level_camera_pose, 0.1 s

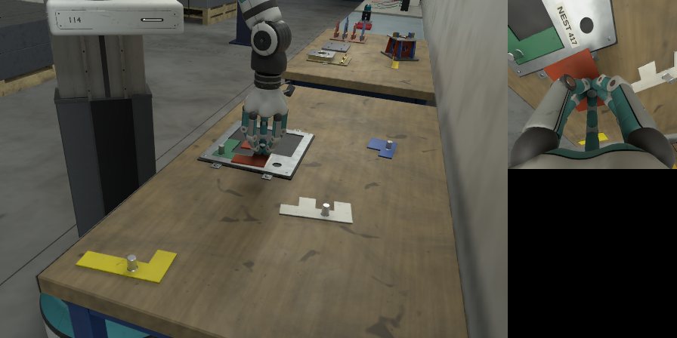R 45 424 896, 0 100 -1, -3 -1 -100, 10, tips 0 -12 146, 11 -4 146, 8 10 146, -9 11 146, -13 -4 146. Base. Camera 519, 3 48 88, 100 -6 0
R511606474500600499497499400010t500500500i500500500m500500500r500500500l500500500 B500500500

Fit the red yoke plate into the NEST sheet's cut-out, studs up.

R511606488500600500524500403027t500527480i465511468m477469466r523469467l534512469
